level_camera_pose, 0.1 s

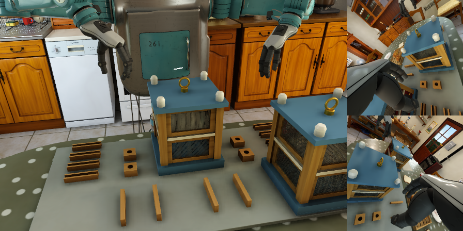R -166 257 729, 0 100 0, 86 0 -51, 60, tips 15 9 124, 21 84 126, 4 84 125. L 297 306 849, 0 100 0, 65 0 76, 59, tips 15 -10 124, 21 -84 125, 4 -84 125. Base. Camera 591, -1 48 88, 100 3 0
R458564432500600500586500449060t500500500i500500500m500500500 L574577462500600500565500576059t500500500i500500500m500500500 B500500500

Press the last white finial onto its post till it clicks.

done
